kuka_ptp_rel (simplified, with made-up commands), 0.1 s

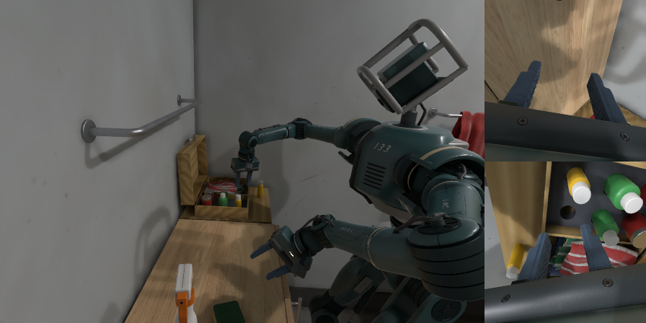R joints 86 60 -91 100 76 -90 109, 479 -355 128, 7 -19 -98, 94 34 0, 38. L joints 96 57 -126 135 18 -50 -5, 432 152 101, 66 -30 -69, 63 -29 72, 58. Torso joints 393. Base. Camera 513 781 585, -2 -95 -30, -100 1 3

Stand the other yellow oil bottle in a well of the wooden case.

R: PTP_REL {A1 -0.17, A2 2.11, A3 0.20, A4 0.92, A5 -0.09, A6 0.27, A7 -1.23}
R: GRIP(41.2)
